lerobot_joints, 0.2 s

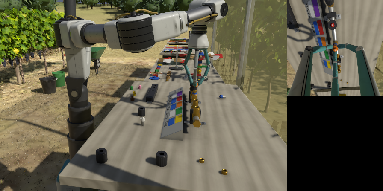R joints 97 49 -81 89 -89 101 -92, 566 -227 133, 0 0 -100, 67 -74 0, 16, tips 0 -14 200, 13 8 199, -12 7 200. Torso joints 301. Base. Camera 328 -1156 387, 2 95 -31, 100 -2 0
{"j1.pos": 96.9, "j2.pos": 49.2, "j3.pos": -80.7, "j4.pos": 88.8, "j5.pos": -88.7, "j6.pos": 101.4, "j7.pos": -92.3, "grip.pos": 9, "thumb_x.pos": 0.0, "thumb_y.pos": -14.3, "thumb_z.pos": 199.6, "index_x.pos": 13.3, "index_y.pos": 7.5, "index_z.pos": 199.3, "middle_x.pos": -12.3, "middle_y.pos": 7.3, "middle_z.pos": 199.6, "t1.pos": 301.1, "forward.pos": 0.0, "left.pos": 0.0, "turn_left.pos": 0.0}

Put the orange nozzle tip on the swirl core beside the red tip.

{"j1.pos": 96.8, "j2.pos": 49.3, "j3.pos": -80.7, "j4.pos": 89.0, "j5.pos": -88.8, "j6.pos": 101.2, "j7.pos": -92.3, "grip.pos": 1, "thumb_x.pos": 0.0, "thumb_y.pos": -8.7, "thumb_z.pos": 198.0, "index_x.pos": 5.7, "index_y.pos": 3.6, "index_z.pos": 196.9, "middle_x.pos": -3.4, "middle_y.pos": 2.1, "middle_z.pos": 196.6, "t1.pos": 301.1, "forward.pos": -0.1, "left.pos": 0.0, "turn_left.pos": 0.0}
